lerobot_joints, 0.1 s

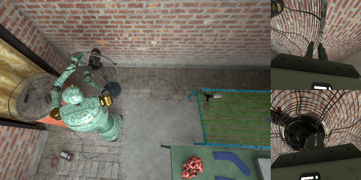R joints 40 -5 -41 72 -47 -71 154, 666 -76 1057, 95 -32 4, 14 53 84, 9. L joints 86 12 -61 91 36 -50 -27, 624 -87 1349, 78 -63 1, 2 3 100, 16. Torso joints 378. Base. Camera -407 -446 2359, 40 -8 -91, -28 -96 -4
{"right_j1.pos": 40.4, "right_j2.pos": -5.1, "right_j3.pos": -41.4, "right_j4.pos": 72.0, "right_j5.pos": -46.6, "right_j6.pos": -71.3, "right_j7.pos": 154.5, "right_grip.pos": 8, "left_j1.pos": 85.7, "left_j2.pos": 12.1, "left_j3.pos": -60.5, "left_j4.pos": 90.5, "left_j5.pos": 35.9, "left_j6.pos": -49.8, "left_j7.pos": -26.8, "left_grip.pos": 15, "t1.pos": 377.9, "forward.pos": 0.0, "left.pos": 0.0, "turn_left.pos": 0.0}

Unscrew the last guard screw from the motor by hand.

{"right_j1.pos": 42.7, "right_j2.pos": -2.4, "right_j3.pos": -46.6, "right_j4.pos": 71.9, "right_j5.pos": -41.4, "right_j6.pos": -75.5, "right_j7.pos": 131.1, "right_grip.pos": 0, "left_j1.pos": 85.6, "left_j2.pos": 12.1, "left_j3.pos": -60.5, "left_j4.pos": 90.3, "left_j5.pos": 34.7, "left_j6.pos": -48.8, "left_j7.pos": -27.3, "left_grip.pos": 0, "t1.pos": 377.9, "forward.pos": -0.1, "left.pos": -0.1, "turn_left.pos": 0.0}
